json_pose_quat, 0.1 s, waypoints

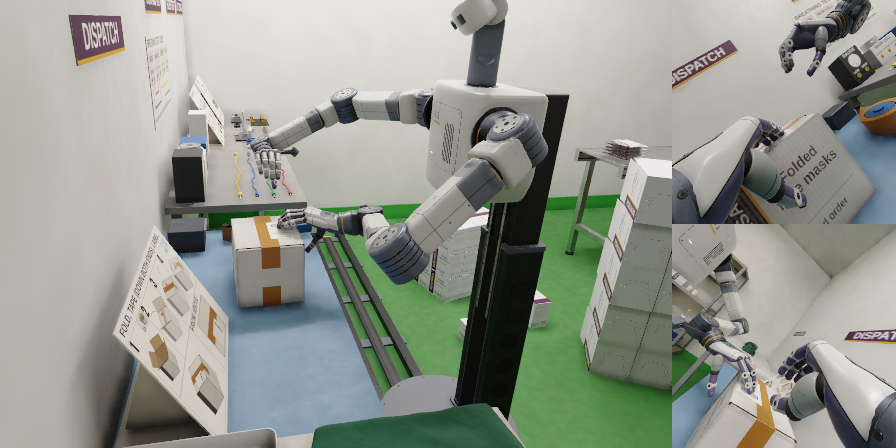R 529 -260 264, 1 78 -63, -5 63 78, 31, tips 15 24 125, 21 70 125, 4 70 125, -13 71 122, -28 72 110. L 486 -115 145, 63 -26 -73, -67 28 -68, 91, tips 15 5 124, 21 -101 125, 4 -102 125, -12 -99 121, -28 -98 105. Base. Camera 655 1130 702, -20 -90 -38, -98 21 3
{"right": {"position": [0.529, -0.260, 0.264], "rotation": [0.014, -0.020, 0.903, 0.430], "gripper": 0.031, "thumb": [0.015, 0.024, 0.125], "index": [0.021, 0.070, 0.125], "middle": [0.004, 0.070, 0.125], "ring": [-0.013, 0.071, 0.122], "little": [-0.028, 0.072, 0.110]}, "left": {"position": [0.486, -0.115, 0.145], "rotation": [0.204, -0.517, 0.773, -0.306], "gripper": 0.091, "thumb": [0.015, 0.005, 0.124], "index": [0.021, -0.101, 0.125], "middle": [0.004, -0.102, 0.125], "ring": [-0.012, -0.099, 0.121], "little": [-0.028, -0.098, 0.105]}, "base": [0.000, 0.000, 0.000]}

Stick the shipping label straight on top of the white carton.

{"right": {"position": [0.531, -0.261, 0.262], "rotation": [0.012, -0.019, 0.903, 0.429], "middle": [0.004, 0.069, 0.125], "ring": [-0.013, 0.070, 0.122], "little": [-0.028, 0.073, 0.110]}, "left": {"position": [0.487, -0.115, 0.139], "rotation": [0.200, -0.522, 0.774, -0.295], "gripper": 0.077, "thumb": [0.014, 0.004, 0.124], "index": [0.021, -0.093, 0.126], "middle": [0.005, -0.095, 0.126], "ring": [-0.012, -0.098, 0.122], "little": [-0.027, -0.099, 0.106]}}
